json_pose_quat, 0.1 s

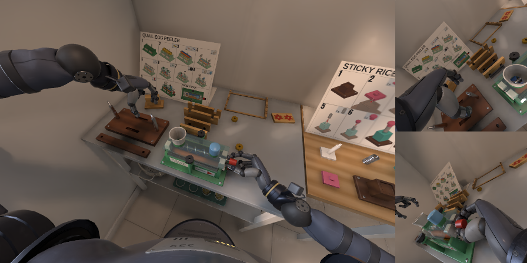R 365 -80 76, 20 96 -19, 98 -20 1, 9, tips 9 34 123, 22 59 123, 7 57 123, -10 43 56, -22 42 51. L 482 227 193, 0 0 -100, -91 41 0, 66, tips 15 -6 124, 23 -87 125, 7 -88 125, -10 -41 66, -22 -39 60. Base. Head 6 52. Camera 124 7 544, 61 7 -79, 11 -99 0
{"right": {"position": [0.365, -0.080, 0.076], "rotation": [0.400, -0.597, -0.491, -0.493], "gripper": 0.009, "thumb": [0.009, 0.034, 0.123], "index": [0.022, 0.059, 0.123], "middle": [0.007, 0.057, 0.123], "ring": [-0.010, 0.043, 0.056], "little": [-0.022, 0.042, 0.051]}, "left": {"position": [0.482, 0.227, 0.193], "rotation": [0.000, -0.541, 0.841, 0.001], "gripper": 0.066, "thumb": [0.015, -0.006, 0.124], "index": [0.023, -0.087, 0.125], "middle": [0.007, -0.088, 0.125], "ring": [-0.010, -0.041, 0.066], "little": [-0.022, -0.039, 0.060]}, "base": [0.000, 0.000, 0.000], "head": [0.110, 0.913]}

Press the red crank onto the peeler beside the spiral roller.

{"right": {"position": [0.366, -0.077, 0.077], "rotation": [0.400, -0.596, -0.491, -0.494], "gripper": 0.001, "thumb": [0.018, 0.066, 0.109], "index": [0.021, 0.047, 0.119], "middle": [0.006, 0.044, 0.117], "ring": [-0.010, 0.043, 0.055], "little": [-0.021, 0.041, 0.051]}, "left": {"position": [0.483, 0.228, 0.192], "gripper": 0.067, "ring": [-0.010, -0.041, 0.067], "little": [-0.021, -0.039, 0.060]}}
